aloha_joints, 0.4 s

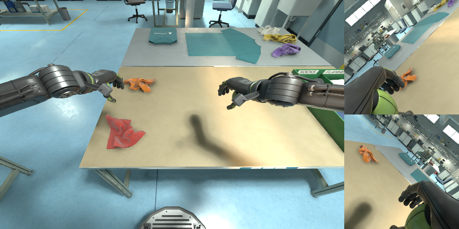R joints 112 63 -121 122 44 -40 65, 510 -211 1042, 24 8 -97, 92 31 25, 50, tips 15 14 124, 21 79 125, 4 79 126, -12 80 122, -28 82 109. L joints 87 64 -89 118 49 -51 52, 530 214 1061, 25 -7 -97, -93 27 -26, 50, tips 15 -14 125, 21 -79 125, 4 -79 125, -13 -79 122, -28 -82 109. Torso joints 476. Base. Head 0 50. Camera 103 -3 1440, 64 0 -77, 0 -100 0
[1.524, 1.125, -1.552, 2.068, 0.859, -0.892, 0.915, 0.52, 0.015, -0.014, 0.125, 0.021, -0.079, 0.125, 0.004, -0.079, 0.125, -0.013, -0.079, 0.122, -0.028, -0.082, 0.109, 1.947, 1.097, -2.119, 2.123, 0.772, -0.699, 1.142, 0.52, 0.015, 0.014, 0.124, 0.021, 0.079, 0.125, 0.004, 0.079, 0.126, -0.012, 0.080, 0.122, -0.028, 0.082, 0.109, 0.476, 0.000, 0.000, 0.000, 0.001, 0.872]

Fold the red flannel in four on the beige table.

[1.523, 1.100, -1.555, 2.042, 0.862, -0.893, 0.912, 0.52, 0.015, -0.014, 0.125, 0.021, -0.079, 0.125, 0.004, -0.079, 0.125, -0.013, -0.080, 0.122, -0.028, -0.082, 0.109, 1.940, 1.089, -2.125, 2.093, 0.783, -0.676, 1.129, 0.52, 0.015, 0.014, 0.125, 0.021, 0.080, 0.126, 0.004, 0.080, 0.126, -0.012, 0.080, 0.122, -0.028, 0.082, 0.109, 0.476, -0.070, 0.062, -0.005, 0.000, 0.872]
